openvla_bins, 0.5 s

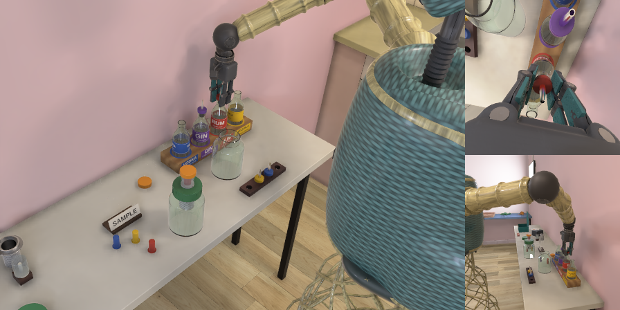R -41 -198 1836, -9 77 63, -73 -48 48, 28. Base. Camera 1197, 8 -77 -63

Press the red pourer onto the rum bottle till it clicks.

128 137 136 128 128 128 0 128 128 128
